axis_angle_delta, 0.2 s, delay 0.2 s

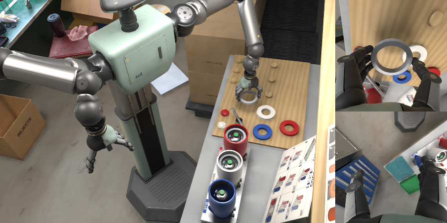R 384 -349 1368, -1 0 -100, 0 100 0, 126, tips 0 -75 145, 23 74 147, 0 74 147, -23 74 147. L 246 492 899, 1 -1 -100, 70 72 0, 91, tips 0 57 145, 23 -48 147, 0 -53 146, -23 -49 147. Base. Camera 1053 -482 2300, -56 32 -76, 62 78 -12

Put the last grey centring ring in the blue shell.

right position: 0.0 0.0 0.0; rotation: 0.74 -0.67 0.00 0.1; index: 0.0 0.0 0.0; middle: 0.0 0.0 0.0; ring: 0.0 0.0 0.0
left position: 6.6 -7.3 6.5; rotation: -0.62 0.79 0.03 0.2; gripper: 7.7; thumb: 0.0 -1.4 0.0; index: 0.0 0.6 0.0; middle: 0.0 1.1 0.1; ring: 0.0 0.6 0.0
base: 0.0 0.0 0.0
